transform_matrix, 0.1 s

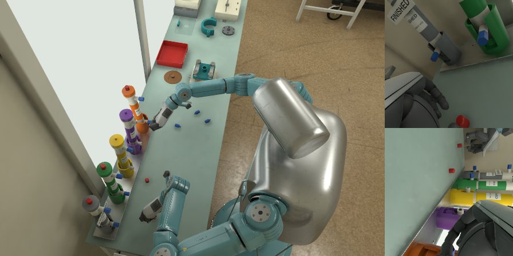R 636 -129 71, 69 8 -72, -11 99 1, 0, tips 19 40 106, 19 52 107, 6 43 74. L 446 249 35, 0 0 -100, -58 -81 0, 15, tips 18 -26 107, 17 -68 108, 7 -43 74. Base. Camera 194 563 1254, 18 -52 -83, -93 -36 3
right matrix: -0.720 -0.112 0.685 0.636 -0.076 0.994 0.083 -0.129 -0.690 0.007 -0.724 0.071; gripper: 0.000; thumb: 0.019 0.040 0.106; index: 0.019 0.052 0.107; middle: 0.006 0.043 0.074
left matrix: 0.812 -0.583 0.000 0.446 -0.583 -0.812 0.004 0.249 -0.002 -0.004 -1.000 0.035; gripper: 0.015; thumb: 0.018 -0.026 0.107; index: 0.017 -0.068 0.108; middle: 0.007 -0.043 0.074
base: 0.000 0.000 0.000

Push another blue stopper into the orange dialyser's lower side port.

right matrix: -0.716 -0.110 0.689 0.645 -0.075 0.994 0.081 -0.128 -0.694 0.007 -0.720 0.071; thumb: 0.018 0.040 0.106; index: 0.019 0.050 0.107
left matrix: 0.812 -0.583 -0.001 0.447 -0.583 -0.812 0.004 0.249 -0.003 -0.003 -1.000 0.034; gripper: 0.014; thumb: 0.017 -0.027 0.106
